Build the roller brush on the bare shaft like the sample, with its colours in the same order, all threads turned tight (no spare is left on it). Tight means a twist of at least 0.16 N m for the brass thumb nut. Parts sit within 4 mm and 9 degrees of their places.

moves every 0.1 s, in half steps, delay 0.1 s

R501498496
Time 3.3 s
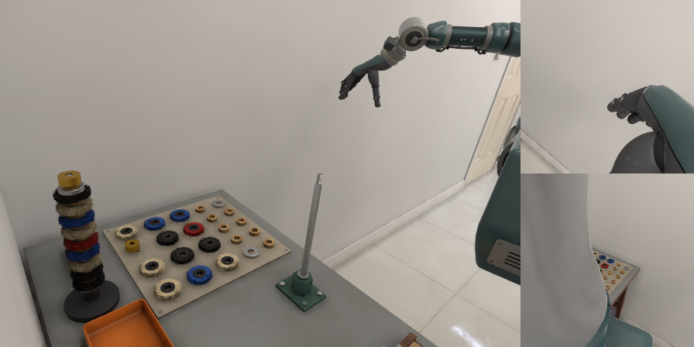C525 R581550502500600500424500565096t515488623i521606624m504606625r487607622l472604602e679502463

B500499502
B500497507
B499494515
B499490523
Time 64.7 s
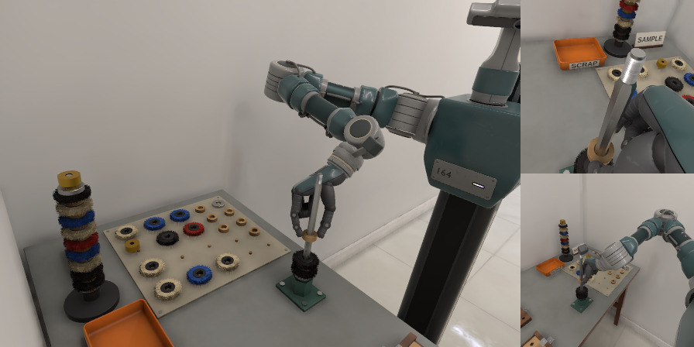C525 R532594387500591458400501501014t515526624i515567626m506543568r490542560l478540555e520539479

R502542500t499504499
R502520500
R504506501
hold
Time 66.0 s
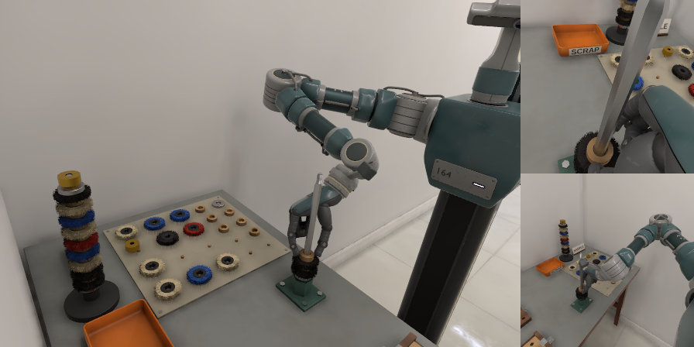C525 R532606387500591458400501501017t514524624i515569626m506544568r490542560l478540555e519544477

R481490551t501489500i500511500m500499503r500499503l501499502
R462492561t501485500i500514500m500500504r500498503l501499503
R438498557t500483500i500516500m500500504r500499503l501499503
R422506547t500487500i500513500l500500502
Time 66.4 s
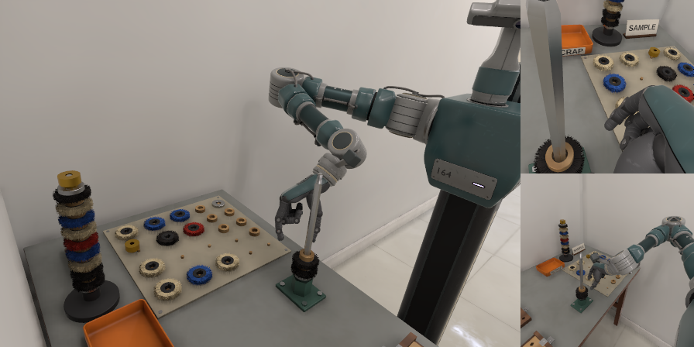C525 R526605398500591458400501501037t515511624i515583626m506543572r490540563l479539557e523545492

R410514529r500500502l500500502
R406520514
R406524503500500502500e506504510
R411530500e499502498
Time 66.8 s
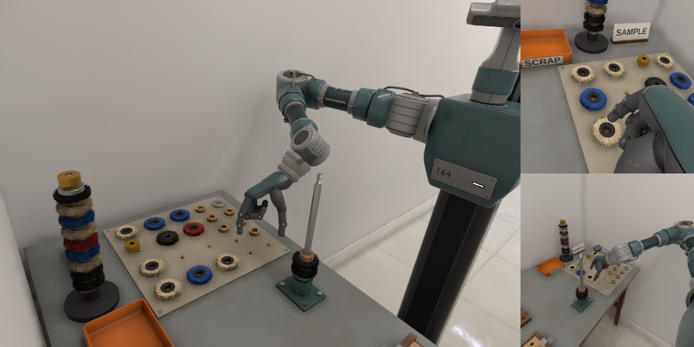C525 R505608404501591458400501501053t515500624i515593626m506543574r490540566l478539560e529548505

R430540501e494506490
R451552500e491512485
R475550500e491512485
R492538500
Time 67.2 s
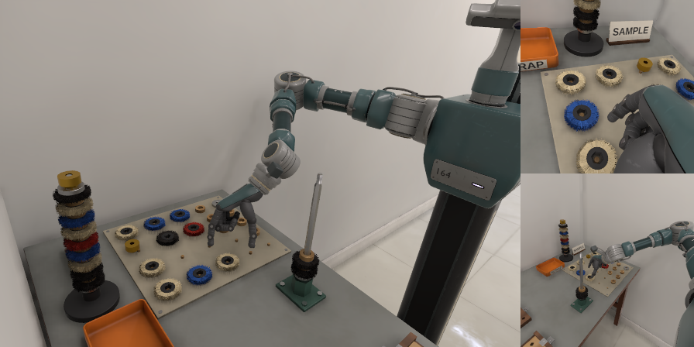C525 R492617404500591457400501500053t515500624i515593626m506543574r490540566l478539560e528549503

R502518500
hold
R502498499
hold
R502500499t500504500i500499499
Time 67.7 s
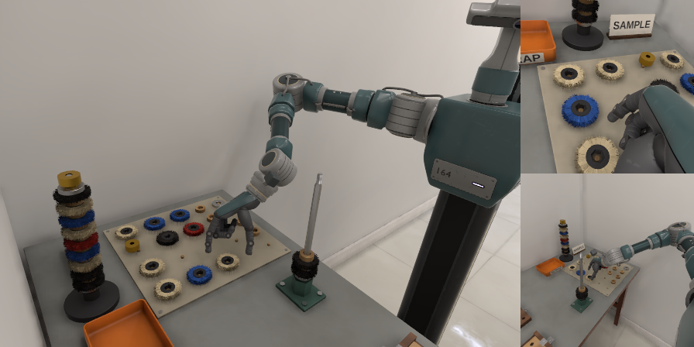C525 R490622404500590457400500501053t515500624i515593626m506543574r490540566l478539560e527550502

R502510499t500506500i500497499
R500522498502500500500t500506500i500496500
R500528500t500503500
R500528500t500507500i500492500m500500499r500500499l501500499
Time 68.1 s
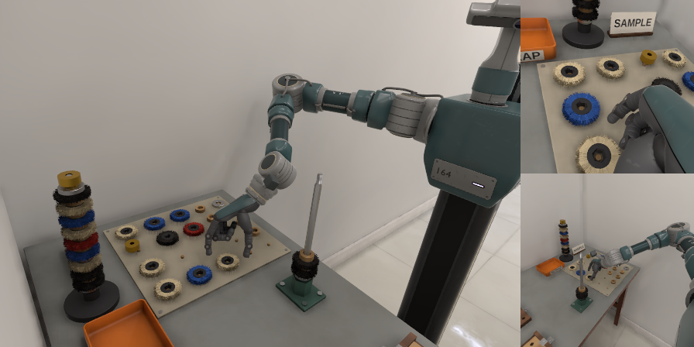C525 R490624404500591458400500501046t515505624i515590625m506543574r490540566l478539560e526551500

R502522500t500502500i500498500m500500501r500500501l501500500
R502512499t500506500i500494500m500500499r500500499l500500499
R502504499t500498500i500501500m500500501r500500501l500500501
Rt500497500
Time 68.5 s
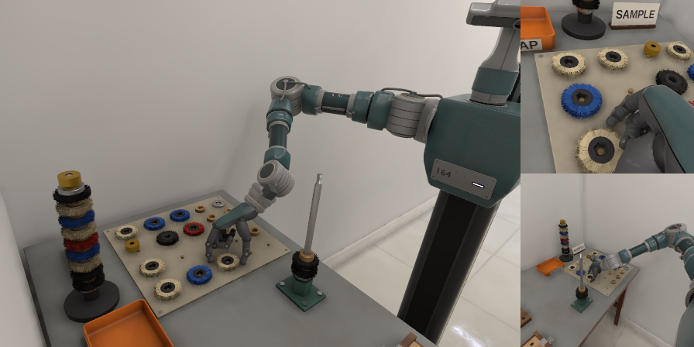C525 R490629404500591458400500501039t515510624i515585625m506543574r490540566l479539559e526553499

Rt500496500i500503500
Rt499497500
Rt499502500i499497500
R502500500t500505500i500495500
R502500500500498500500
Rt500505500i500495500
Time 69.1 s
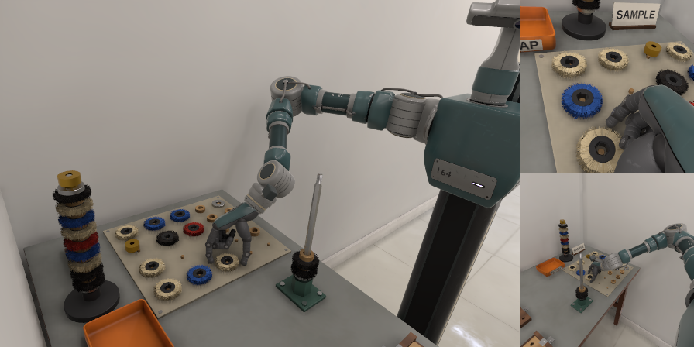C525 R490629404500591458400500501040t515509624i515584625m506543574r490540566l479539560e526553499

Ri500495500
Rt500504500
Rt500502500i500497500r500500499l500500499
Rt500506500i500493500m500500498r500500497l500500498
R502498500t500507499i500492499m500500497l501500497
R502488500t500508499i500491499m500500497r500500497
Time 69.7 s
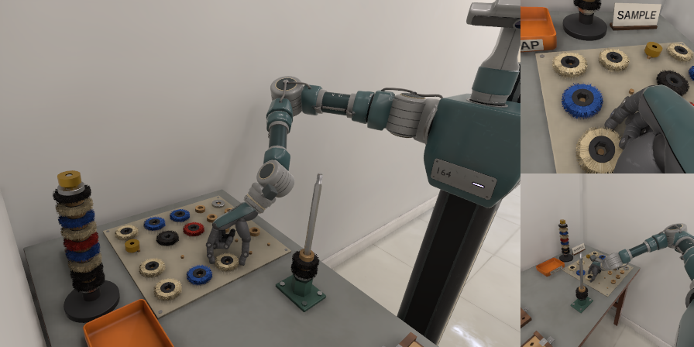C525 R490629404500591458400500500035t516512624i515581626m506543574r490540565l478539559e526553499

R502472499500502500500t500509499m500500497r500500497l501501497
R505446497m500500497r500500497
R507424496m500500497r500500497l500500498
R514408495m500500497r500501497l500500498e510468517
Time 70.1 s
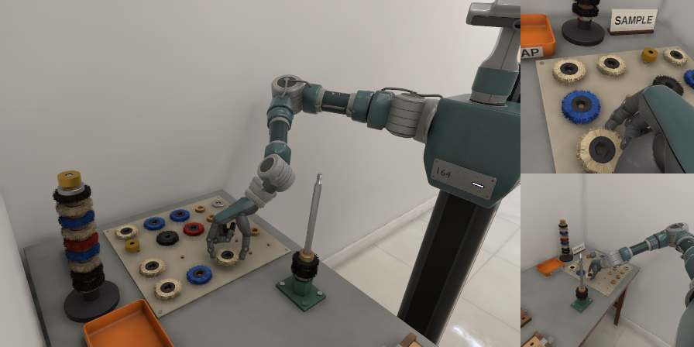C525 R490623404500591458400500501034t515513624i515579625m506543570r490540561l479540556e527551501

R523400491
R534398486m500500497r500501498l500501498
R541402484
R544404482
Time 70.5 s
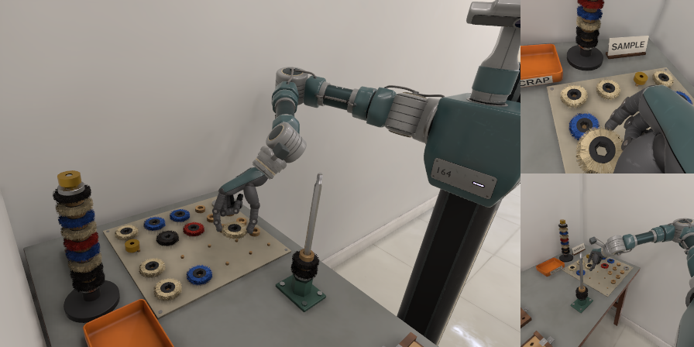C525 R494603402500591458400500501034t515513624i515579625m506543566r490541558l478540553e528545504

R546406481m500501499r500501499l500501499
R546406481e499464487
R546406481e500458484
R548406481
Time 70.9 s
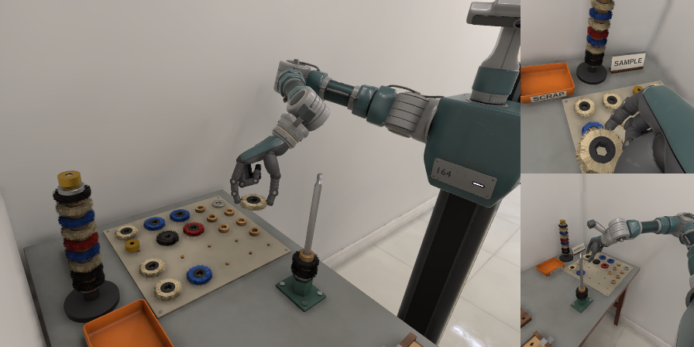C525 R503585399500591458400500501034t515513624i515579625m506544564r490542557l478541552e528538502

R550408480
R560416476
R571430470
R580456469e499452456
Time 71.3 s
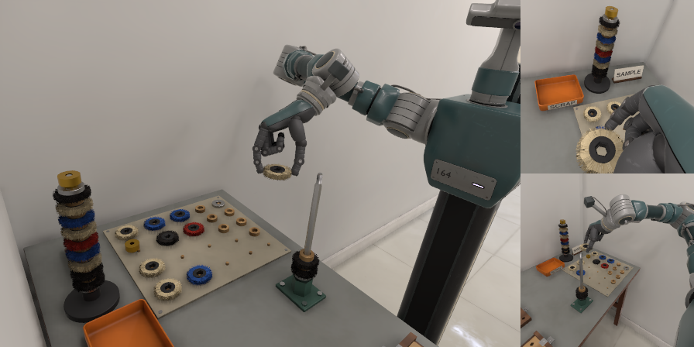C525 R515562394500591458400500501034t515513624i515579625m506544564r490542557l478541552e528528495

R580480469e499456454
R564496475
R543502484
R522502493
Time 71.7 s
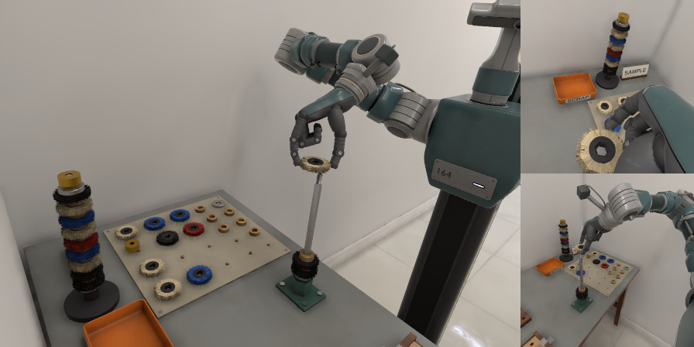C525 R531556388499591458400500501034t515513624i515579625m506544564r490542557l478541552e527519485

R509500498
hold
hold
R499500498
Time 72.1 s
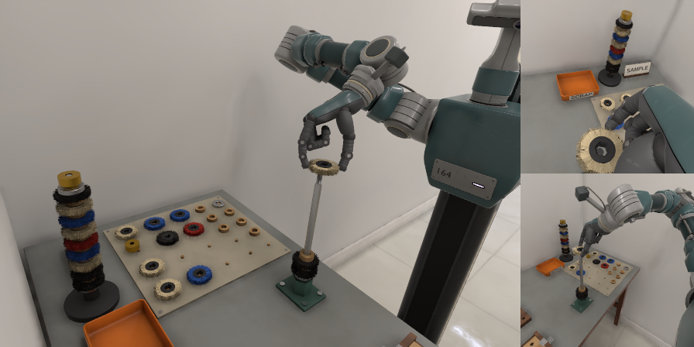C525 R533557387500591458400500501034t515513624i515579625m506544564r490542557l478541552e527518483

R492500498
R494502499
R500506500
R504514499
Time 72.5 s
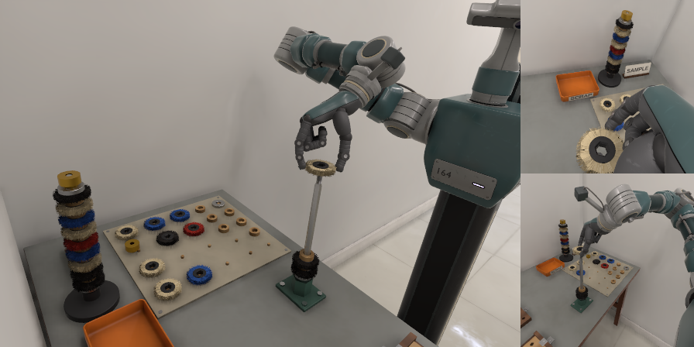C525 R532557387500591458400500501034t515513624i515579625m506544564r490542557l478541552e527519483

R504522499
R504528501
R504528501
R504526501
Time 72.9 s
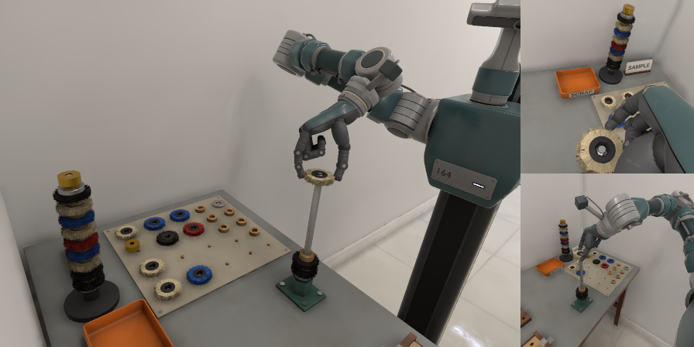C525 R532563387500591458400500501034t515513624i515579625m506544564r490542557l478541552e526520483

R502528499
R502540499
R504554499e492520498
R504568501e490524498
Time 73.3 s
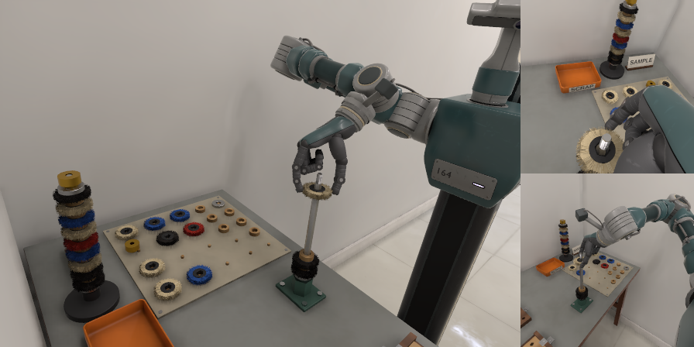C525 R532569386500591458400500501034t515513624i515579625m506544564r490542557l478541552e525524482

R504578501e487532493
R502582499t499509499i501492499m500501499r500501499e486538490
R502582499e486540488
R504580501e486540490
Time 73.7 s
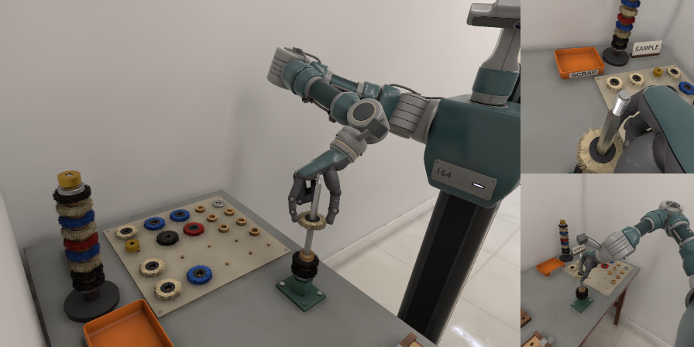C525 R532588386500591458400500501034t515513624i515579625m506545564r490542557l478541552e522530480

R504576501e488538489
R504562501e492530490
R502542500
R502520500
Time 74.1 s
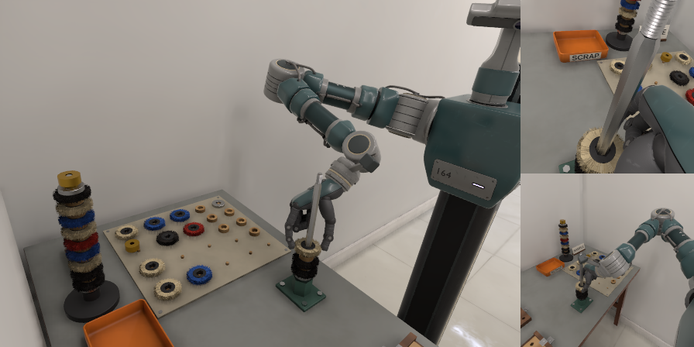C525 R532603386500591458400500501034t514513624i515580625m506545563r490543556l478541552e520538476

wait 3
R502500499t500506500i500494500
Rt500502500i500498500
R502500499500500500500t500499500i500501500
Rt500499500i500501500
